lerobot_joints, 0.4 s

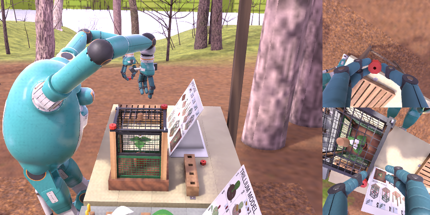R joints 141 58 -108 96 -50 83 124, 439 -123 353, 0 -1 -100, -36 93 -1, 40, tips 0 -29 146, 12 28 147, -12 28 146. L joints 86 101 -96 68 -66 75 4, 383 662 152, 0 0 -100, 92 39 0, 18, tips 0 17 145, 12 -19 146, -12 -18 146. Torso joints 472. Base. Camera 318 -1690 974, 11 91 -40, 99 -11 2
{"right_j1.pos": 140.8, "right_j2.pos": 57.9, "right_j3.pos": -107.7, "right_j4.pos": 95.9, "right_j5.pos": -50.3, "right_j6.pos": 83.2, "right_j7.pos": 124.4, "right_grip.pos": 32, "right_thumb_x.pos": 0.0, "right_thumb_y.pos": -29.2, "right_thumb_z.pos": 145.8, "right_index_x.pos": 11.5, "right_index_y.pos": 28.1, "right_index_z.pos": 146.9, "right_middle_x.pos": -11.5, "right_middle_y.pos": 28.0, "right_middle_z.pos": 146.3, "left_j1.pos": 85.6, "left_j2.pos": 101.2, "left_j3.pos": -96.1, "left_j4.pos": 68.3, "left_j5.pos": -66.3, "left_j6.pos": 74.6, "left_j7.pos": 4.4, "left_grip.pos": 15, "left_thumb_x.pos": 0.0, "left_thumb_y.pos": 16.8, "left_thumb_z.pos": 145.0, "left_index_x.pos": 11.5, "left_index_y.pos": -19.4, "left_index_z.pos": 146.0, "left_middle_x.pos": -11.5, "left_middle_y.pos": -18.0, "left_middle_z.pos": 146.2, "t1.pos": 471.7, "forward.pos": 0.0, "left.pos": 0.0, "turn_left.pos": 0.0}

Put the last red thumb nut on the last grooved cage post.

{"right_j1.pos": 140.7, "right_j2.pos": 57.9, "right_j3.pos": -107.7, "right_j4.pos": 96.0, "right_j5.pos": -50.4, "right_j6.pos": 83.1, "right_j7.pos": 124.4, "right_grip.pos": 32, "right_thumb_x.pos": 0.0, "right_thumb_y.pos": -29.1, "right_thumb_z.pos": 145.9, "right_index_x.pos": 11.5, "right_index_y.pos": 27.9, "right_index_z.pos": 146.8, "right_middle_x.pos": -11.5, "right_middle_y.pos": 28.6, "right_middle_z.pos": 146.3, "left_j1.pos": 85.6, "left_j2.pos": 101.1, "left_j3.pos": -96.1, "left_j4.pos": 68.2, "left_j5.pos": -66.4, "left_j6.pos": 74.8, "left_j7.pos": 4.4, "left_grip.pos": 3, "left_thumb_x.pos": 0.0, "left_thumb_y.pos": -2.6, "left_thumb_z.pos": 136.7, "left_index_x.pos": 11.5, "left_index_y.pos": -3.9, "left_index_z.pos": 140.2, "left_middle_x.pos": -11.5, "left_middle_y.pos": -1.3, "left_middle_z.pos": 139.4, "t1.pos": 471.7, "forward.pos": 16.1, "left.pos": -53.9, "turn_left.pos": 10.2}
